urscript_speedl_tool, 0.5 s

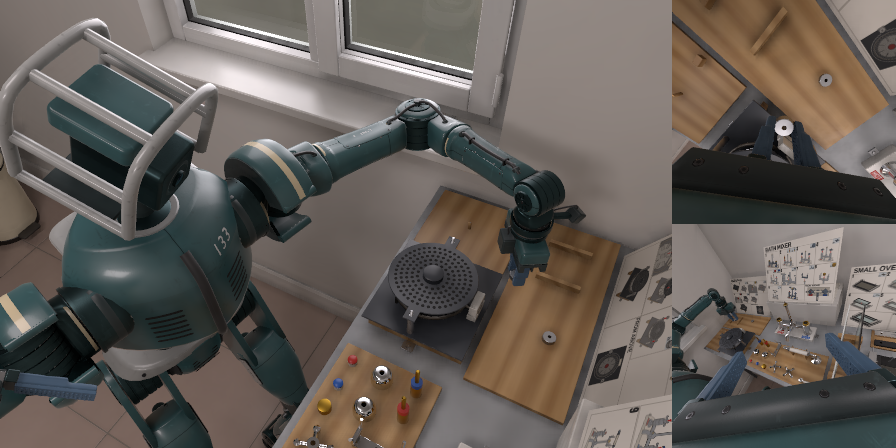R -289 536 206, 88 47 8, 4 10 -99, 110. L 288 860 647, 1 100 0, 2 0 -100, 24. Base. Camera 994, -4 74 68, 100 6 0

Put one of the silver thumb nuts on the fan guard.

speedl(in_tool([0.000, 0.000, 0.000, 0.00, 0.00, 0.00]), a=5) # right
rq_move(0) # right
speedl(in_tool([-0.025, -0.025, -0.029, 0.01, 0.00, -0.60]), a=5) # left
rq_move(255) # left
set_base([0.000, 0.000, 0.000])
